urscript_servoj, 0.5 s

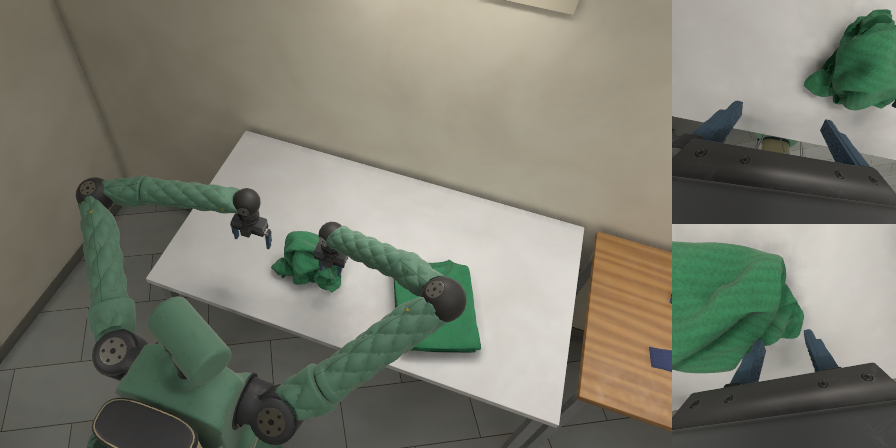R joints -49 140 46 120 111 -64 63, 659 -186 915, -1 0 -100, 0 -100 0, 55. L joints 105 41 -90 121 -76 93 -100, 620 89 1012, 0 0 -100, 0 -100 0, 110. Torso joints 529. Base. Camera -357 -524 2609, 57 18 -80, 34 -94 2
servoj([-0.8585, 2.4358, 0.8000, 2.0956, 1.9326, -1.1106, 1.0969]) # right
rq_move(128) # right
servoj([1.8318, 0.7236, -1.5632, 2.1090, -1.3178, 1.6246, -1.7482]) # left
rq_move(0) # left
set_torso([0.529])
set_base([0.000, 0.000, 0.0000])

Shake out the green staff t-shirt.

servoj([-0.9423, 2.4666, 0.7595, 2.0845, 1.8446, -1.0242, 1.1345]) # right
servoj([1.8331, 0.7236, -1.5621, 2.1086, -1.3158, 1.6256, -1.7484]) # left
set_torso([0.527])
set_base([0.000, 0.000, 0.0003])
